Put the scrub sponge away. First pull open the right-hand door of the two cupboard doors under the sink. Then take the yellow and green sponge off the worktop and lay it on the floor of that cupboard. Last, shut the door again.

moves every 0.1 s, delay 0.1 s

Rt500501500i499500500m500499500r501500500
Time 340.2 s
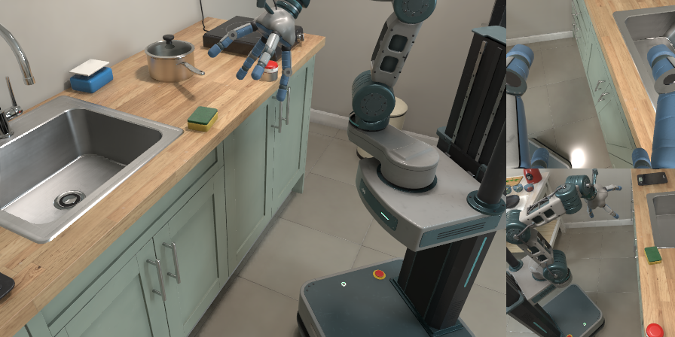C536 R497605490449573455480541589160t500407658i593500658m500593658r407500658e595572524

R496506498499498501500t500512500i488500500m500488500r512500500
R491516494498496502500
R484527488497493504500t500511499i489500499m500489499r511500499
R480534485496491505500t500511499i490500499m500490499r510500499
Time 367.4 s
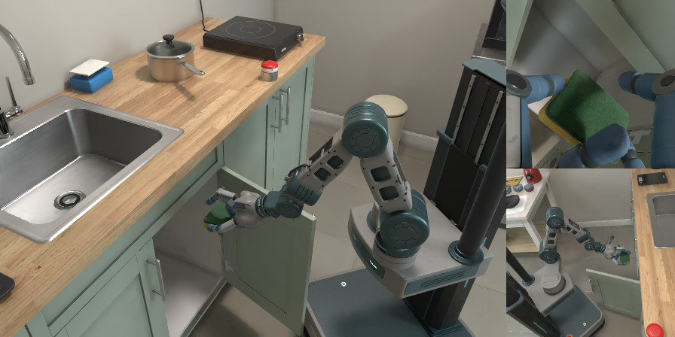C536 R477722496427556539546498589084t500449657i555500658m500553658r524500599e560625458

R500524500e499523501
R500524500e499523500
R500522500e500522500
R500521500e501521500
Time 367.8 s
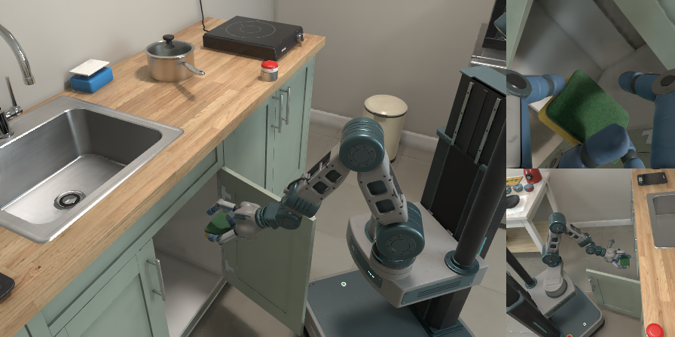C536 R477732496427556539546498589084t500449657i555500658m500553658r524500599e560634458

R500522501e501522500
R500520500e501520500
R500519500e501519500
R500521500e500521500
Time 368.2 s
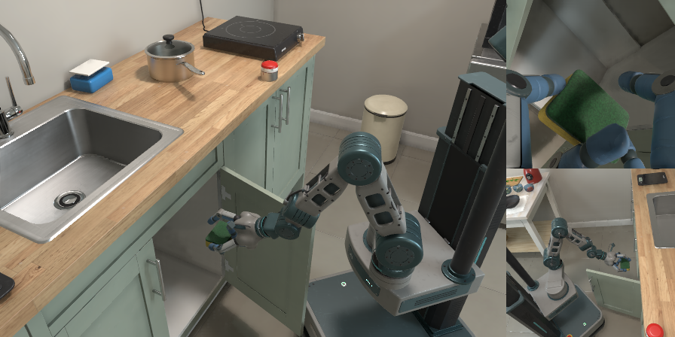C536 R477741496427556539546498589084t500449657i555500658m500553658r524500599e560643458

R501522500e500522500
R500522500e500522500
R500522500e500522500
R500522500e500522500
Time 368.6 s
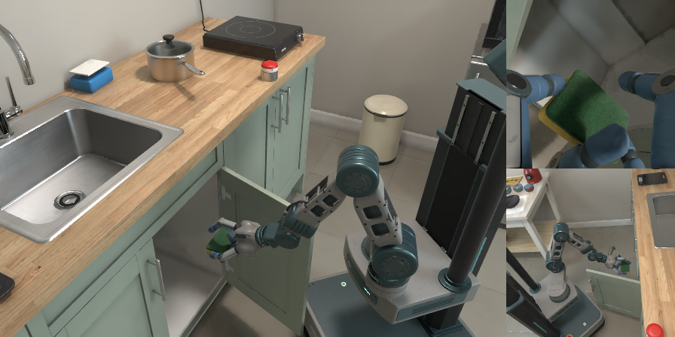C536 R477750496427556539546498589084t500449657i555500658m500553658r524500599e560653458

R500521500e501522500
R500522500e501522500
R500522500e501523500
R500521500e502522500
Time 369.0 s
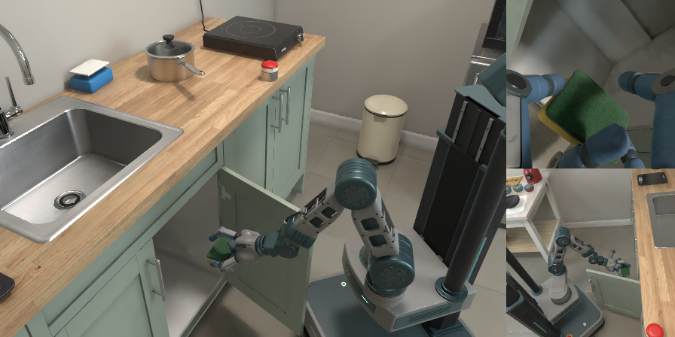C536 R477759496427556539546498589084t500449657i555500658m500553658r524500599e561662458

R500518500e505521499
R500515500e504517499
R500511500e501511500
R500507500e499507500
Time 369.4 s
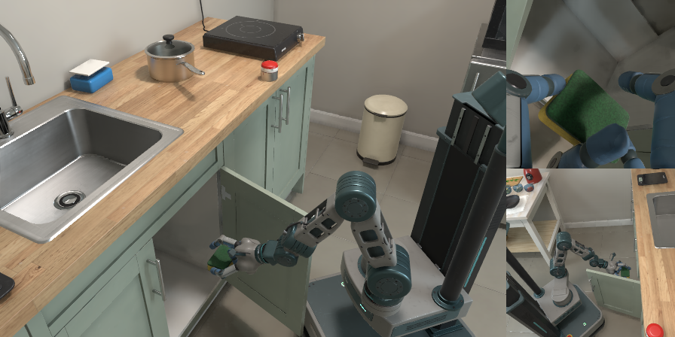C536 R477767496427556539546498589084t500449657i555500658m500553658r524500599e562671458

R500504500e500504500
hold
hold
hold
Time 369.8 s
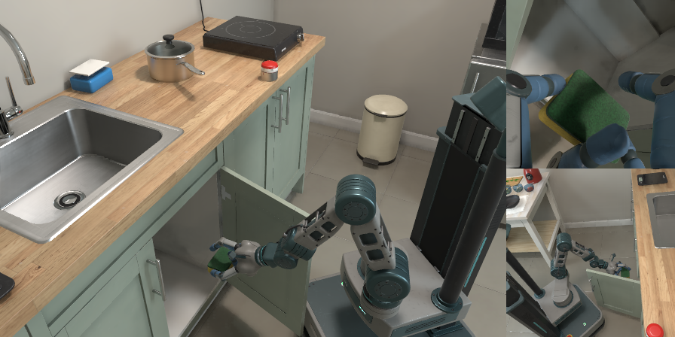C536 R477769496427556539546498589084t500449657i555500658m500553658r524500599e562673458

R491509503
R481518505
R473525507
R469527507499500500500
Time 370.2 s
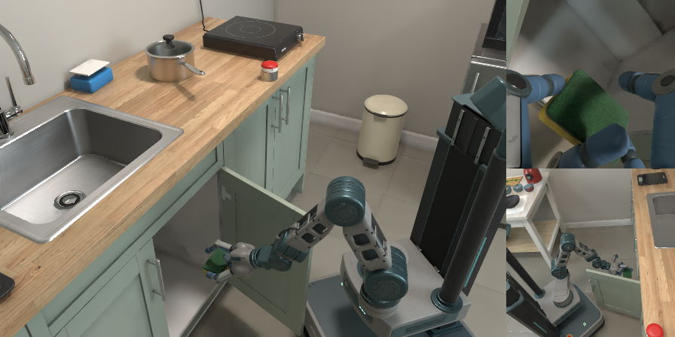C536 R472774497427556539546498589084t500449657i555500658m500553658r524500599e556675459

R466531508
R466533509
R466535509
R465535509
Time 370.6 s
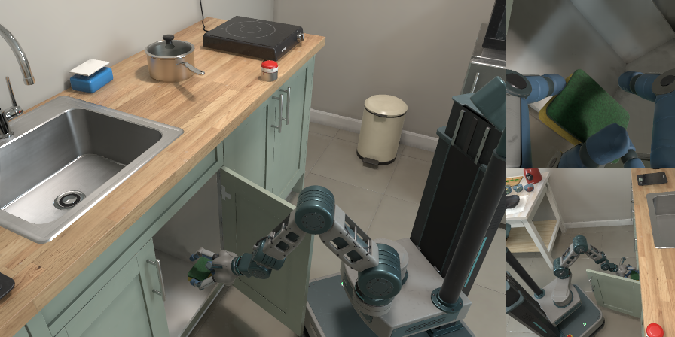C536 R458787501427557539546498589084t500449657i555500658m500553658r524500599e539686463

R466536508499500500500
R467537508
R468538507
R469538507
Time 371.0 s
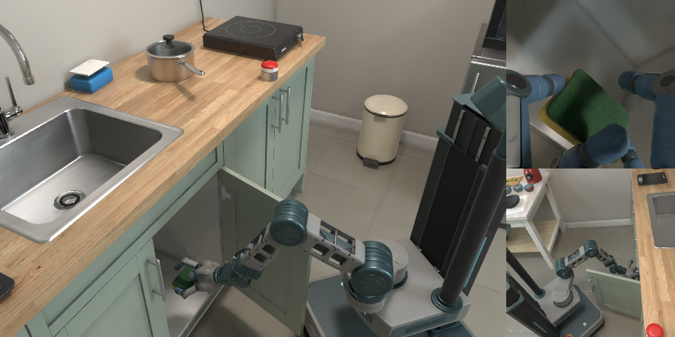C536 R443803505428557539547499588084t500449657i555500658m500553658r524500599e524700467

R472539506
R476540506499499500500
R481542504
R484542503
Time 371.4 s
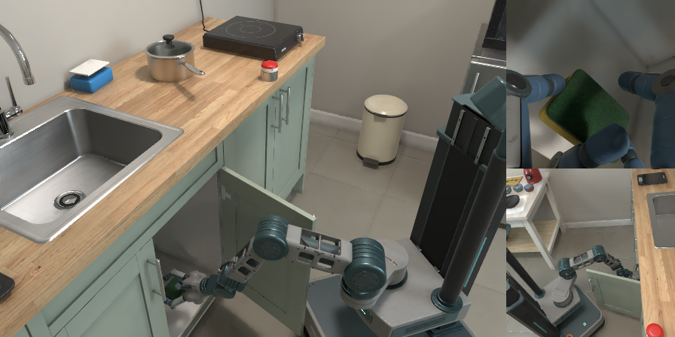C536 R432819507428558538546499589084t500449657i555500658m500553658r524500599e513717470

R487541502
R490539503
R491536502
R492533501
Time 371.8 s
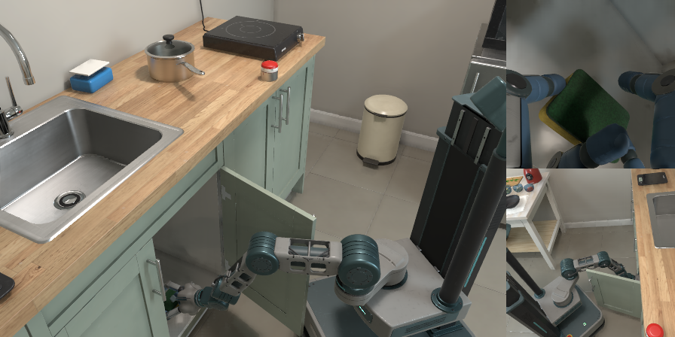C536 R427837508428558538546499589084t500449657i555500658m500553658r524500599e508735473

R494528501
R496524502
R497518501
R498515501
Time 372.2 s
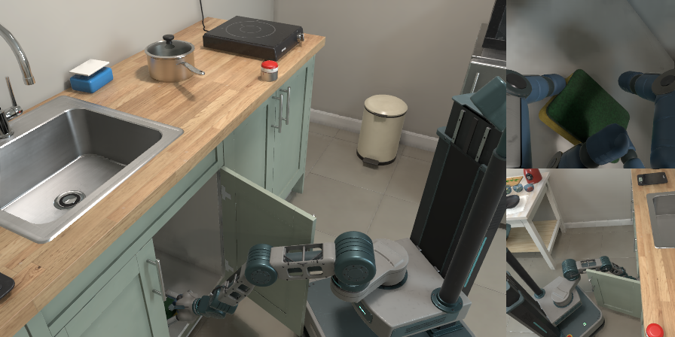C536 R424848509428558538546499589084t500449657i555500658m500553658r524500599e507748474

R498511500
R499509501
hold
R500502500
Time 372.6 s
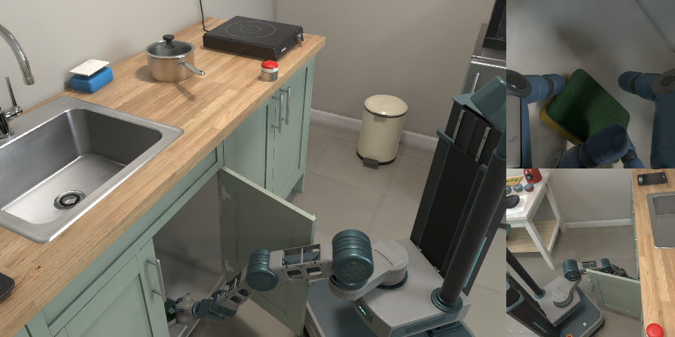C536 R424853509428558538546500589084t500449657i555500658m500553658r524500599e508754474

R500501500499500500500
hold
hold
Rt500489501m500507501
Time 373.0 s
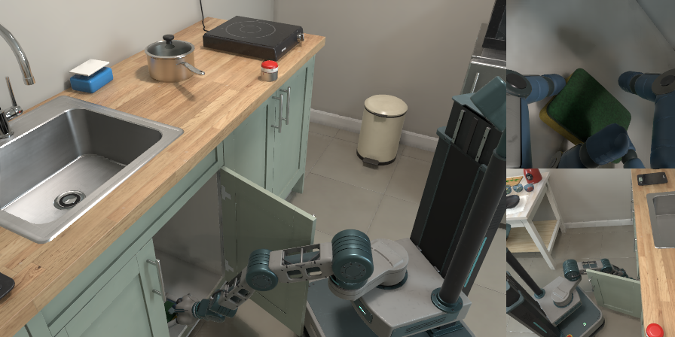C536 R424853509427558537546500589084t500449657i555500658m500553658r524500599e508755475

hold
Rt500489500m500507500
Rt500493499m500506500
Rm500505500
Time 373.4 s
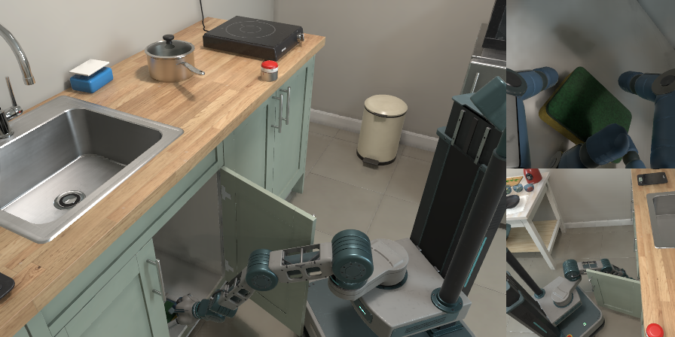C536 R424853509427558537546500589103t500437658i555500658m500560658r524500599e508755475

Rm500505500
Rm500504499
hold
hold
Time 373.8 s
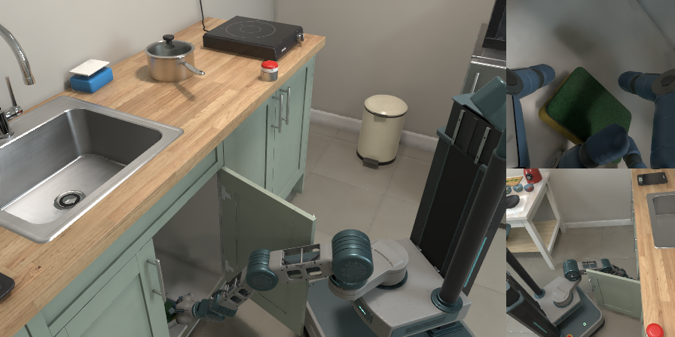C536 R424853509427558537546500589112t500434657i555500658m500565658r524500599e508755475

R502493499
R504485498499500501500
R507478497498501501500
R509474497498501500500
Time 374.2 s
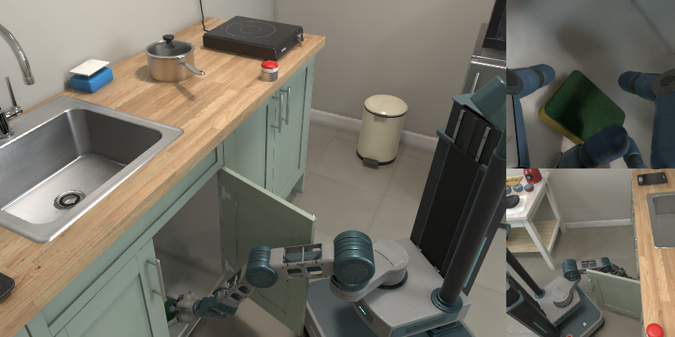C536 R425849509427557537546502589112t500434657i555500658m500566657r524500599e507751474

R510469495498501500500
R512467495498502501500
R514464495498502501500
R515462496497503501500e514462494
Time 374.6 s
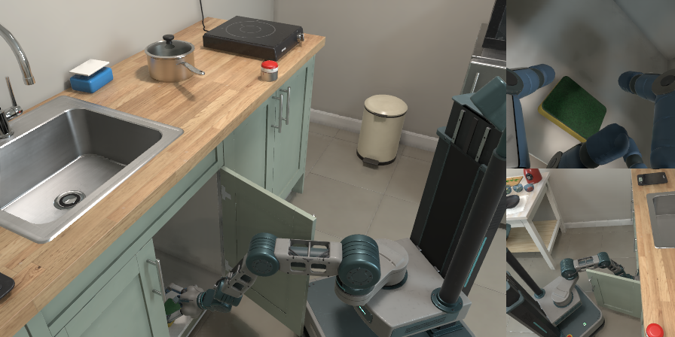C536 R430836507427558536548505588112t500434657i555500658m500566657r524500599e508736473

R516459496497503501500
R517458495498504501500
R518458496498504501500
R518457495497504501500
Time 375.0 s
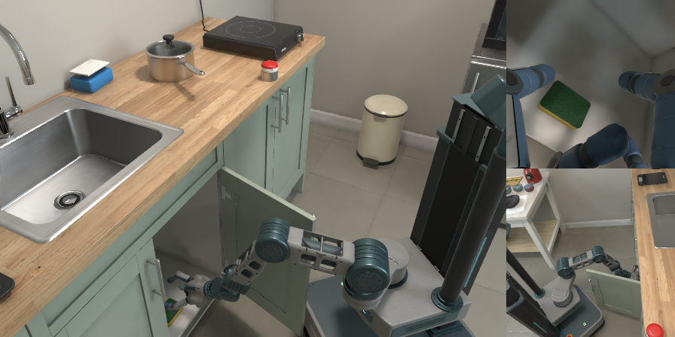C536 R437818505428558537551509585113t500434657i555500658m500566657r524500599e515719470

R518457496497504501500
R518457495497503501500
R517458496497502501500
R516458497497502502500
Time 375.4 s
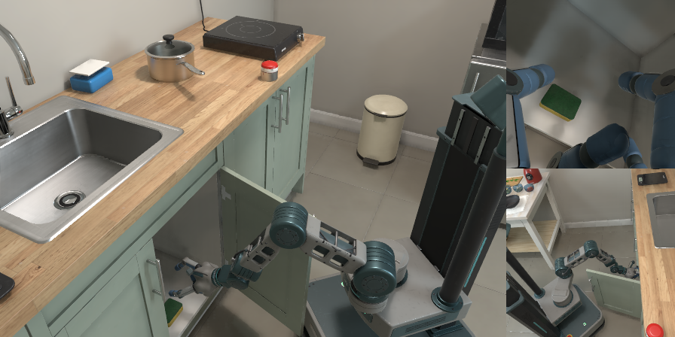C536 R445800503428558538555514582113t500434657i555500658m500566657r524500599e524702467

R516459497496501502500
R516459497496500502500
R514459497496500502500
R514459497495500502500
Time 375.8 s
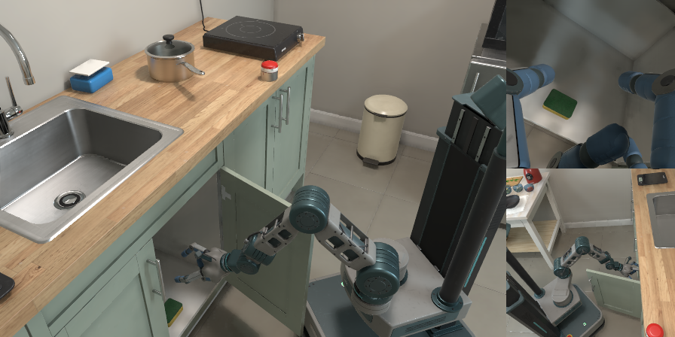C536 R451783501426558535555521581113t500434657i555500658m500566657r524500599e536687465

R514459498495499502500
R514459498495498502500
R513459498494498502500
R513457498494498502500
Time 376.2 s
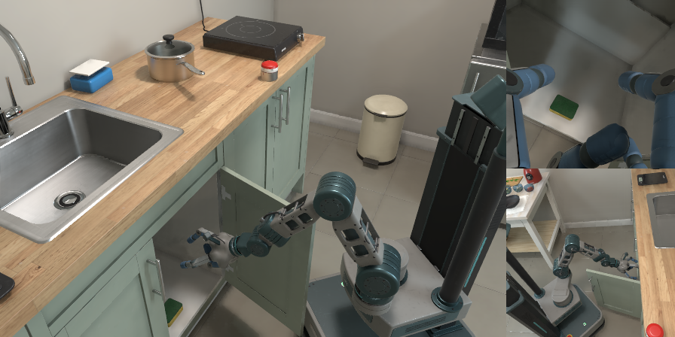C536 R458765500424557530553528580113t500434657i555500658m500566657r524500599e551676464

R514456498494498501500
R515455498493497501500
R515452499493497502500
R516450500493497502500
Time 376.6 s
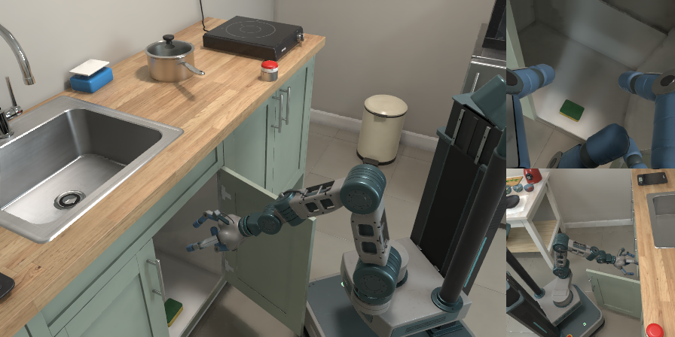C536 R464747499422558522550537578113t500434657i555500658m500566657r524500599e567668462

R518449501492497501500
R520448505492497500500
R521449508493498500500
R523451511494499499500
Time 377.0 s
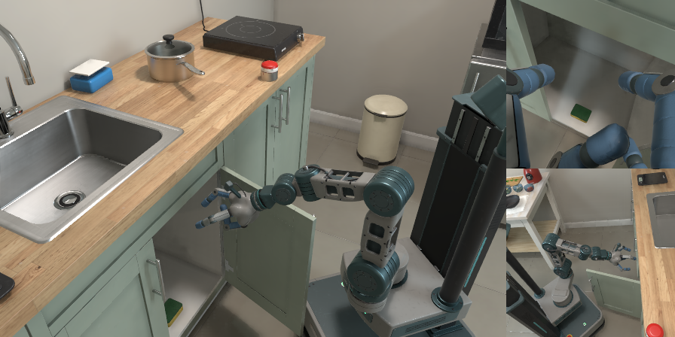C536 R472725500420558513546546576113t500434657i555500658m500566657r524500599e581665456

R524454516495500499500
R526458522496502498500e498502495
R528465529498503498500
R530471534499504497500
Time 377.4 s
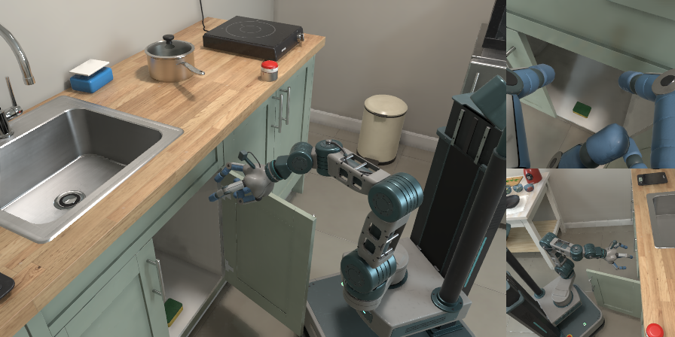C536 R482707507421560511548550572113t500434657i555500658m500566657r524500599e583666451

R530481539499506496500
R532490538499506495500
R532503532495504495500
R532515524491502495500
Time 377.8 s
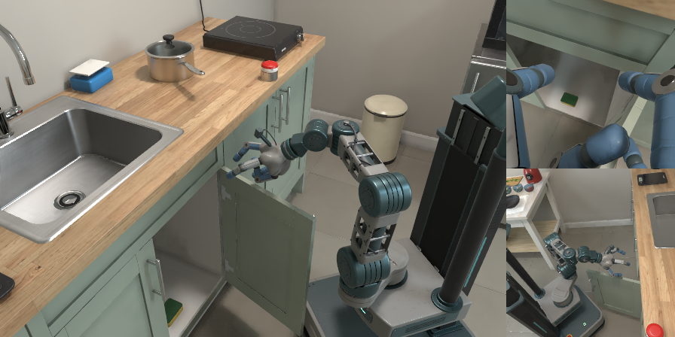C536 R496700522425564517556549567113t500434657i555500658m500566657r524500599e578666454

R526525513489500494500
R519529502489499495500
R513529495489498495500
R509525491491498496500
